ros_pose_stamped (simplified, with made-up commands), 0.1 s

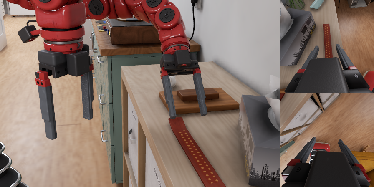R 716 -109 111, 0 0 -100, 0 -100 0, 80. L 840 123 74, 50 -50 -71, -70 -71 0, 60. Camera 1109 -462 377, -52 77 -38, 83 56 0
right_pose: {position: {x: 0.7161, y: -0.1094, z: 0.1109}, orientation: {x: 1.000, y: 0.000, z: -0.002, w: 0.000}}
right_gripper: {position: 0.0800}
left_pose: {position: {x: 0.8400, y: 0.1228, z: 0.0743}, orientation: {x: 0.855, y: -0.352, z: 0.353, w: 0.146}}
left_gripper: {position: 0.0600}

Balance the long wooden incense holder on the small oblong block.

right_pose: {position: {x: 0.7157, y: -0.1094, z: 0.0970}, orientation: {x: 1.000, y: 0.000, z: -0.001, w: 0.000}}
left_pose: {position: {x: 0.8402, y: 0.1221, z: 0.0606}, orientation: {x: 0.855, y: -0.352, z: 0.353, w: 0.146}}
